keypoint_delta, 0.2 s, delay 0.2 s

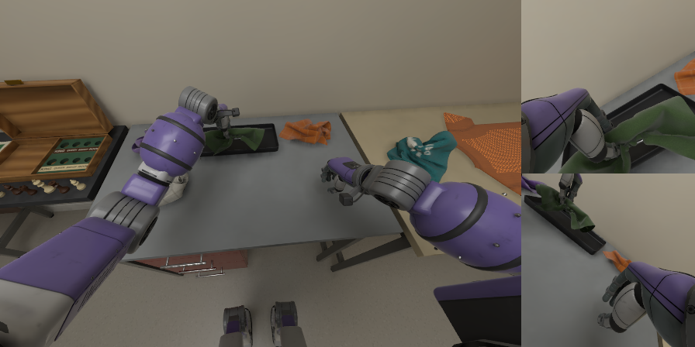R 205 448 276, -1 100 9, -19 -9 98, 20, tips 15 29 124, 21 65 125, 4 65 125, -13 65 122. L -120 428 493, 10 99 9, 8 9 -99, 11, tips 15 -21 125, 21 -47 125, 3 -46 126, -12 -46 122. Base. Head -5 55. Camera 1341, 0 82 57, 100 0 0

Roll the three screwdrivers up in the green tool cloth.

R500500500501500495499499504t500500500i500500500m500501500r500500500 L500500500499498510501500489t501486497i499506498m501502498r500501499 B511500500
